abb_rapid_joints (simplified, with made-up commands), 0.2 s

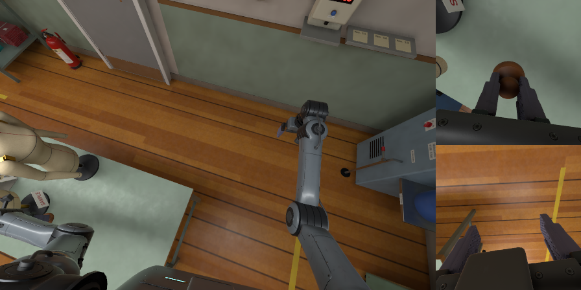R joints 30 1 1 71 0 -101 -1, 596 -259 269, 0 0 -100, 0 -100 0, 94. L joints 1 25 89 63 17 -88 97, 27 775 169, 0 0 -100, 39 -92 0, 28. Torso joints 623. Base. Camera 215 11 980, 36 7 -93, 19 -98 0
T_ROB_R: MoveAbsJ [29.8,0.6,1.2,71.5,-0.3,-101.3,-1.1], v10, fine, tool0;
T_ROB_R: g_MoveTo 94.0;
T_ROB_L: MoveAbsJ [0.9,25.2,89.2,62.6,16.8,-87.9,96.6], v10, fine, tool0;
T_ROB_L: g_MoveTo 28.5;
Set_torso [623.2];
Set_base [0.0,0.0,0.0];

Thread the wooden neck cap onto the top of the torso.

T_ROB_L: MoveAbsJ [1.3,29.3,84.7,63.6,22.3,-93.3,102.1], v300, fine, tool0;
T_ROB_L: g_MoveTo 0.4;
Set_base [-0.1,-0.1,0.0];
